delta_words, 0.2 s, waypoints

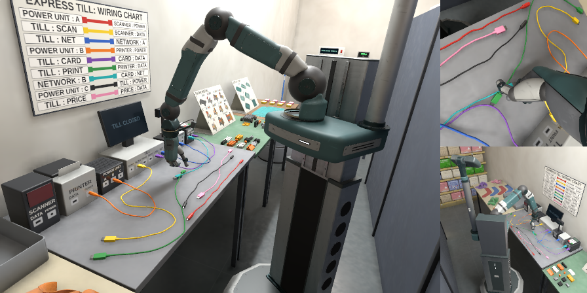R -155 483 1039, 14 80 59, -18 60 -78, 0, tips 58 53 111, 20 45 119, 5 37 70. Base. Camera 1343, 2 36 93, 100 -5 0

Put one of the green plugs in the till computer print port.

R down 3 away 3 cw 1t500500500i500500500m500500500 B500500500
